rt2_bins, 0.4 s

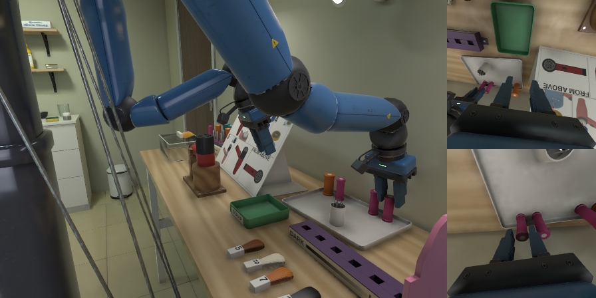R 667 -146 66, 27 4 -96, -13 99 0, 32. L 443 79 173, 34 -12 -93, 12 99 -8, 37. Base. Camera 42 -571 377, 37 89 -26, 92 -39 -3

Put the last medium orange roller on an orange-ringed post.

0 128 129 126 128 128 128 199 128 128 128 128 128 128 154 128 128 128
